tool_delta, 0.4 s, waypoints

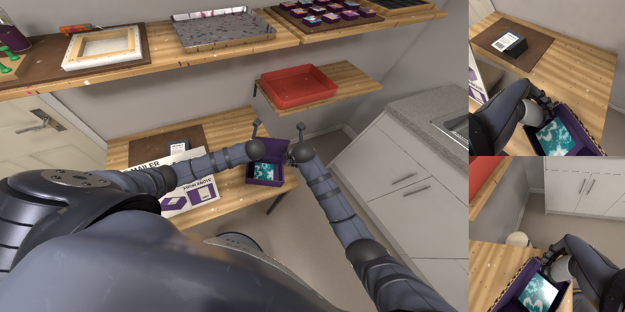R 247 624 395, -38 81 44, 92 35 16, 0, tips 16 38 124, 22 53 125, 4 53 125, -12 49 121, -28 51 109. L 72 624 415, 48 81 33, 86 -35 -37, 0, tips 15 -37 124, 22 -51 125, 4 -52 125, -13 -50 122, -28 -49 109. Base. Head 22 58. Camera 796, 0 85 53, 100 0 0

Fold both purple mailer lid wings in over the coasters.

R476497513496526509500t501526488i499489495m500493497r501497499l500500500 L476505514504526492500t502473488i498513494m500504498r501504498l500499500 B500500500
